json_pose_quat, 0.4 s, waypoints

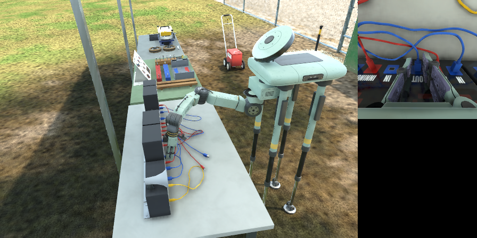R 820 254 885, 21 0 -98, -2 100 0, 24. Base. Camera 830 1346 1808, -7 -85 -53, -99 12 -7
{"arm": {"position": [0.820, 0.254, 0.885], "rotation": [0.103, -0.011, 0.995, -0.001], "gripper": 0.024}, "base": [0.000, 0.000, 0.000]}

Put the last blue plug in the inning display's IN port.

{"arm": {"position": [0.811, 0.254, 0.897], "rotation": [0.104, -0.040, 0.994, 0.002], "gripper": 0.026}}
